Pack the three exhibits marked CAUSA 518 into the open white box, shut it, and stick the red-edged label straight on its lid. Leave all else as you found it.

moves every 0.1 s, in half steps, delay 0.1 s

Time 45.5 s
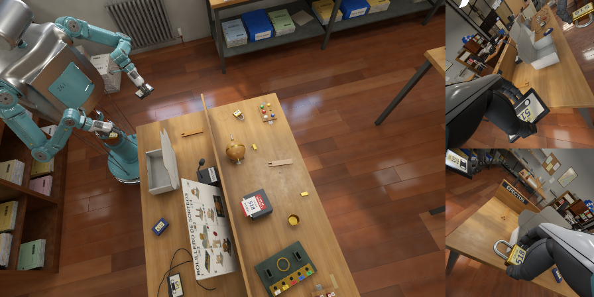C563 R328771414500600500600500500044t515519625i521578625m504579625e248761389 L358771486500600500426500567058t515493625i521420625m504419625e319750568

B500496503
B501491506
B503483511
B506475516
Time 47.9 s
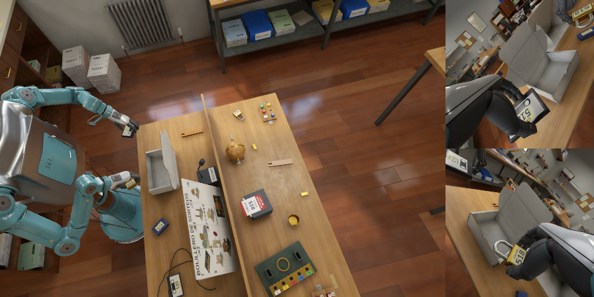C563 R365771345500600500583500556044t515519625i521578625m504579625e312761280 L349771421500600500401500514058t515493625i521420625m504419625e272750468

B506475517
B504482512
B502490507
hold
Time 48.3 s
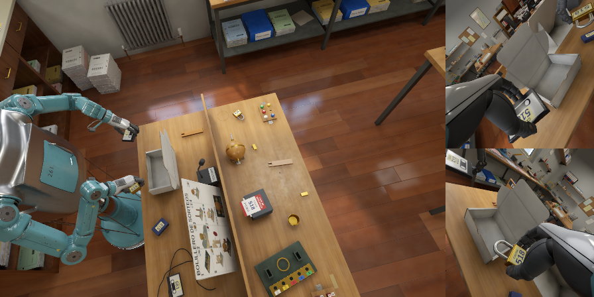C563 R370771340500600500580500560044t515519625i521578625m504579625e321761272 L351771416500600500400500509058t515493625i521420625m504419625e271750458

hold
hold
hold
hold
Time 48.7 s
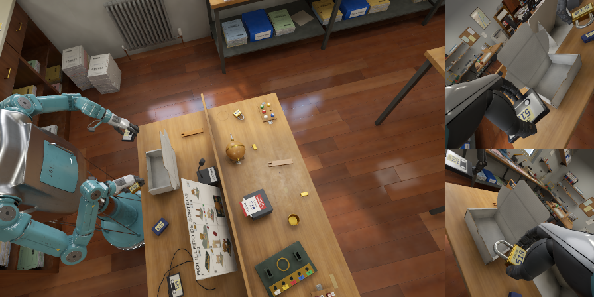C563 R370771341500600500580500560044t515519625i521578625m504579625e322761271 L350771416500600500400500509058t515493625i521420625m504419625e271750457

hold
hold
R507510511500504500500 L508510503500496500500
R516526522502512500500 L518524504500492500500
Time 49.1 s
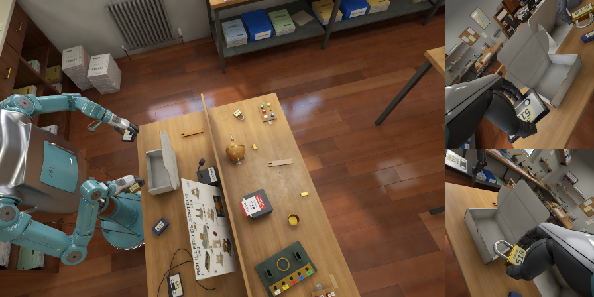C563 R370771341500600500580500560044t515519625i521578625m504579625e322761271 L351771416500600500400500509058t515493625i521420625m504419625e271750457

R529544535504518502500 L530540505500488500500
R537558546506524503500 L537550510500484500500
R543568555506528503500 L541556510500482500500
R544572557506530501500e502506555 L541554510500484500500
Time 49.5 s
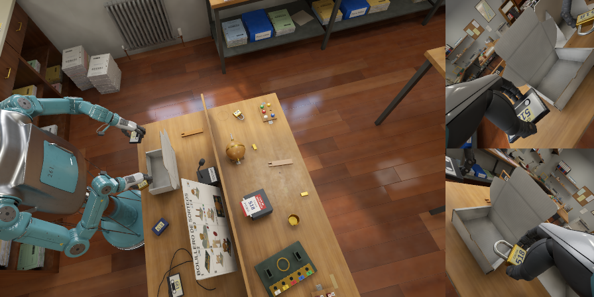C563 R377782349498600503588500547044t515519625i521578625m504579625e321763279 L357781417500600500400500499058t515493625i521420625m504419625e272753453

R542572559506530501500e522494540 L531540507500488498500
R541574554506530501500e537484532 L520526504500492498500
R532576539506522501500e530486523 L510514501
R522578524504512500500e510496519 L502504500502498500500
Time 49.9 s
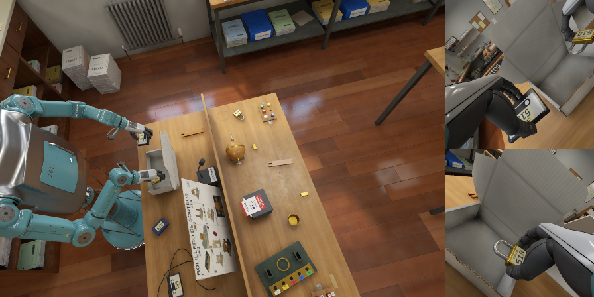C563 R386798361498600507596500527044t515519625i521578625m504579625e324762288 L363789419500600500400500491058t515493625i521420625m504419625e275756448

R509580509502506500500e494504516
R502576502 L500498500500500500500t502478498i499514498m501508498
R500564500
R500546500
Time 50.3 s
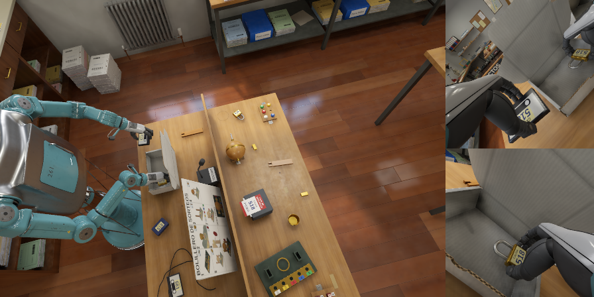C563 R388815363498600508597500523044t515519625i521578625m504579625e325762292 L364789419500600500400500490058t516493625i521420625m505419625e275756448

R500532500
R498522500
R498512500 L498500500
hold
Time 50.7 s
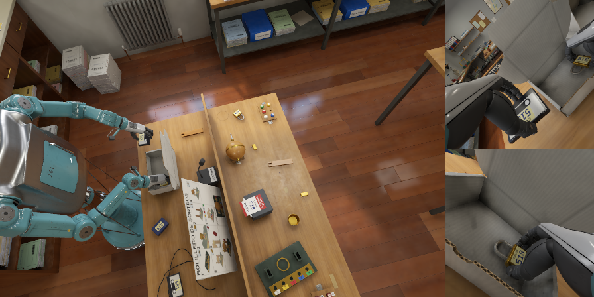C563 R387822363498600508597500523044t515519625i521578625m504579625e323763294 L364789419500600500400500490058t516493625i521420625m505419625e275756448

hold
hold
R500502498t501513498i500492499m500495499
Rt500501500i500499500m500499500
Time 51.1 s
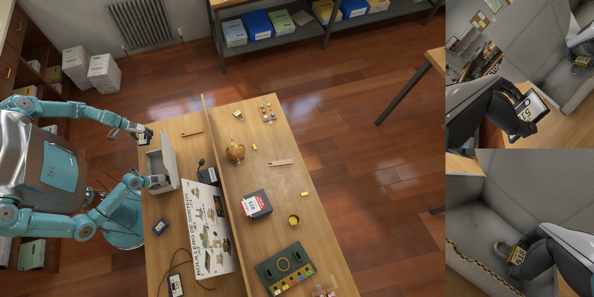C563 R387822363498600509597500523044t515519625i521578625m504579625e323763294 L363789419500600500400500490058t516493625i521420625m505419625e275756448

Rt500499500i500501500m500501500
R500500500t500499500i500502500m500502500
Rt500499500i500502500m500502500
Rt500498500i500503500m500503500
Rt500489499i500508500m500508500
Rt500485499i500513500m500513500
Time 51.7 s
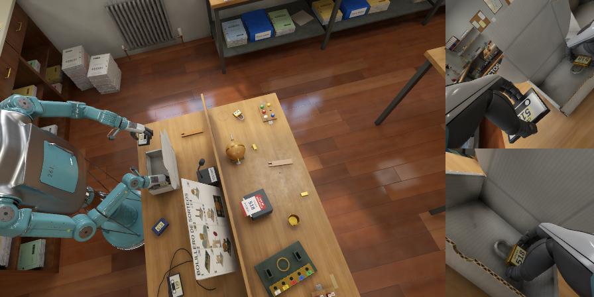C563 R387822363498600508597500523050t515516625i521581625m504582625e323763294 L363789419500600500400500490058t516493625i521420625m505419625e275756448

Rt500482499i500515500m500517500
Rt500488500m500512500
Ri500504500
Rm500501500 Lt500478498
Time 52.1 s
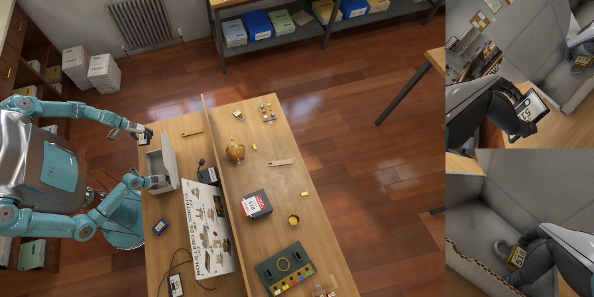C563 R388822363498600508597500523080t515500624i521595626m504597625e323763294 L363789419500600500400500490058t516493625i521420625m505419625e275756448

R500492500m500498500
R500474500
R500452500
R500428500
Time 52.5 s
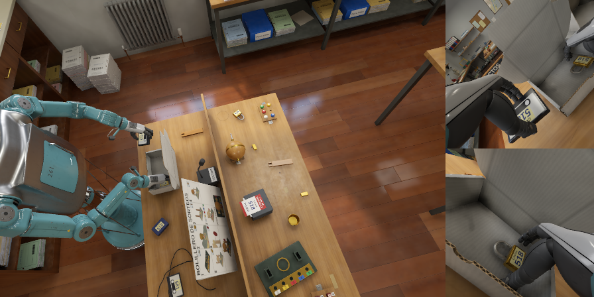C563 R387821363498600508597500523087t515496624i521597626m504599625e323763293 L363789419500600500400500490058t516493625i521420625m505419625e275756448

R500410496m500499500
R501402490e522488482
R500420476498508500500 L505502494500498500500
R502452458498520502500 L514506481
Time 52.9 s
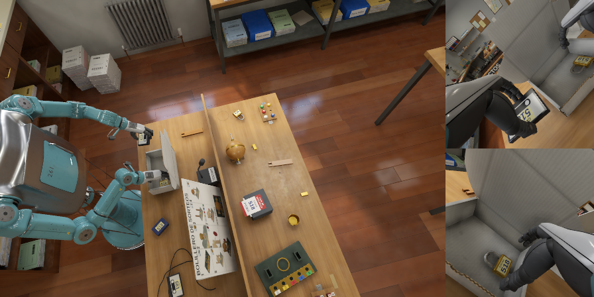C563 R388802362498600509597500523086t515496624i521597626m504598625e326761290 L363789419500600500400500490058t516493625i521420625m505419625e275756448

R502478440498530502500 L524514462500496500500
R503492428496534502500 L534520443500492500500
R502500424496536502500 L543524430500490500500
R502504422496536502500 L548528423500490500500
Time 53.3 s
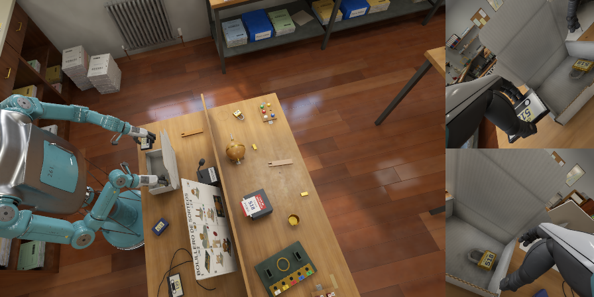C563 R388795351499600507600501504086t515496624i521597626m504597625e324762286 L368792411500600500401500487058t516493625i521420625m505419625e280759441

R502506422496534500500 L550530421500490500500e553506431
R504508424496534500500 L548532421500490498500e558494444
R504512424496536502500 L541542436500490498500e545492454
R504516426496536502500 L526560458
